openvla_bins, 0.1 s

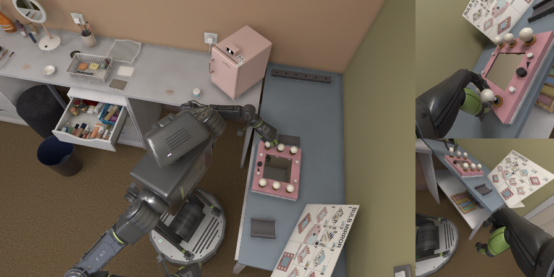R -70 532 1216, -4 24 97, 96 -26 11, 26, tips 15 18 124, 15 75 126, 6 43 74, -10 40 66, -21 39 59. L 314 24 1523, 26 44 86, -74 -48 47, 30, tips 15 -24 124, 23 -69 125, 6 -69 125, -10 -43 56, -22 -42 51. Base. Camera 1441, 0 -49 -87

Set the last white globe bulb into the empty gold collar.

128 128 128 128 128 128 70 128 128 128 128 128 128 128 128 128 128 128 128 128 128 128 128 128 128 128 128 128 38 128 128 128 128 128 128 128 128 128 128 128 128 128 128 128 128 128 128
